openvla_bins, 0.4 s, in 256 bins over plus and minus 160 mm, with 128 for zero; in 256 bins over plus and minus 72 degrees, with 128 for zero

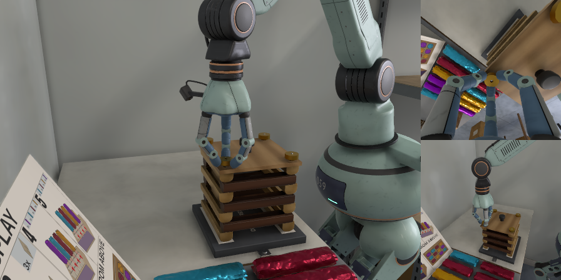R 28 33 697, 0 95 31, 90 -14 42, 21, tips 0 -17 147, 17 10 148, -17 10 148. Base. Camera 444, 0 -95 -31

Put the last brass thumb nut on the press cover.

128 128 129 128 208 154 11 128 128 128 128 128 128 128 128 128 128 128 128
